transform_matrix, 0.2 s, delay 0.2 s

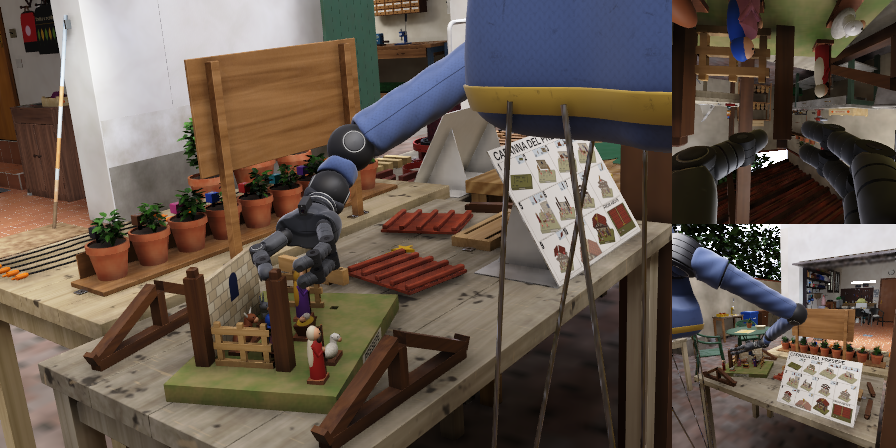R 545 142 179, -51 83 -24, -86 -51 3, 37, tips 0 -30 176, 15 29 178, -15 29 178. Base. Camera -355 817 554, 73 -63 -26, -67 -73 -9
matrix: 0.098 -0.857 -0.506 0.545 -0.221 -0.514 0.829 0.142 -0.970 0.031 -0.240 0.179; gripper: 0.037; thumb: 0.000 -0.030 0.176; index: 0.015 0.029 0.178; middle: -0.015 0.029 0.178
base: 0.000 0.000 0.000

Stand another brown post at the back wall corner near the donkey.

matrix: 0.052 -0.881 -0.470 0.573 -0.339 -0.458 0.822 0.033 -0.939 0.116 -0.323 0.188
